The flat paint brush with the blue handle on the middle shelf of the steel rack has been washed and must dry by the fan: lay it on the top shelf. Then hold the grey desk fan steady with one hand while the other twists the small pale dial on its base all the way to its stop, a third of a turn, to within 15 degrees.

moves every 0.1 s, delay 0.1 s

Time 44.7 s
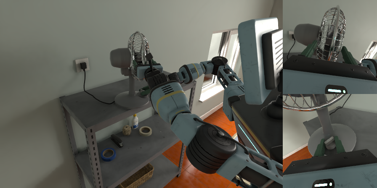C527 R501615477407532484483499598031e626584507 L505559452473487595596500527080e548582329

R498501496499517501500
R498502497499517500500
R499502497499517500500
R499502497499517500500
R499502497499517499500
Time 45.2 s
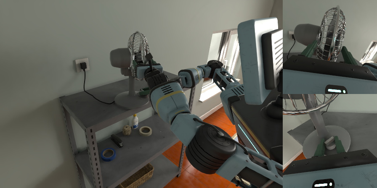C527 R501615479407531519519499598030e619587507 L505559452473487595596500527080e548582329

R499503498499517499500
R499503498499517500500
R499503499499517500500
R499503499499518499500
R499503500499518499500
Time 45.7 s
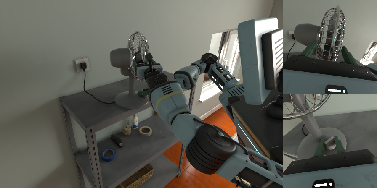C527 R502614479418530549552500586030e604575499 L505559452473486595596500527080e548582329

R498502500500517499500
R498502500500517500500
R498502500500514500500
R498502500500510500500
hold
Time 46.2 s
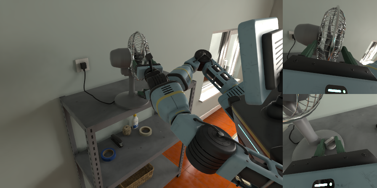C527 R503615479439531573577499564031e589568487 L505559452473487595596500527080e548582329

hold
hold
R497502499499500500500
hold
hold
